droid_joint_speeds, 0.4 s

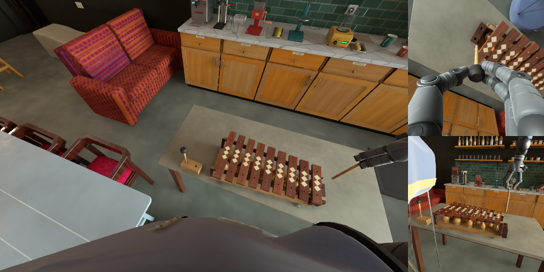R joints 88 105 -86 132 -81 -1 15, 419 -622 390, 17 3 -98, -20 98 0, 24, tips 0 -25 176, 15 20 178, -15 23 178. Torso joints 886. Base. Camera 123 -7 931, 58 4 -82, 5 -100 -1

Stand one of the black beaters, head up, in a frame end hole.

[-0.17, 0.02, -0.26, -0.09, 0.37, -0.21, -0.17, 0.94, 0.000, 0.000, 0.000, 0.000, 0.000, 0.000, 0.000, 0.000, 0.000, -0.014, 0.000, 0.000, 0.001]
